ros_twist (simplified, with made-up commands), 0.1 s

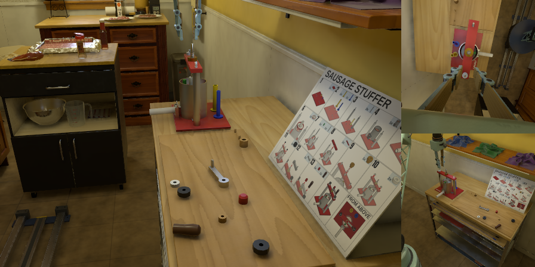R 825 377 1173, 1 0 -100, -100 0 -1, 38. Base. Camera 656 -946 1378, 14 90 -41, 99 -16 -1

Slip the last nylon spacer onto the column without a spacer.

twist: {linear: {x: -0.044, y: -0.226, z: 0.064}, angular: {x: 0.00, y: 0.00, z: 0.00}}
gripper: {position: 0.046}
cmd_vel: {linear: {x: 0.000, y: 0.000}, angular: {z: 0.00}}
